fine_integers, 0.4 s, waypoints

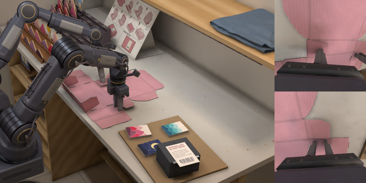R 513 -159 15, 0 0 -100, -1 -100 0, 26. L 557 68 21, 0 -31 -95, -1 -95 31, 0. Base. Camera -263 -1525 1043, 46 72 -52, 85 -53 2
51288,-15913,1487,31404,-176,52,2616,55691,6781,2133,28295,-133,32,0,0,0,0

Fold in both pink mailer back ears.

51441,-16681,2106,31596,-177,0,16,55749,6737,1640,28303,-168,-2,37,-4,-24,-3
